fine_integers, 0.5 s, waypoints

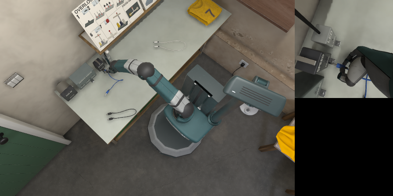R 203 -639 39, 61 -48 -64, -70 6 -71, 3, tips 18 33 107, 18 57 108, 6 45 64. Base. Camera 444 110 1583, -20 -23 -95, -72 69 -2
20334,-63928,3891,-16061,21199,-12126,267,1760,3321,10683,1846,5678,10790,642,4498,6356,0,0,0

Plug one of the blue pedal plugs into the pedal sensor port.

20456,-65533,3871,-16135,21153,-12103,0,1719,3647,10558,1895,5185,10572,643,4500,6372,0,1,-1
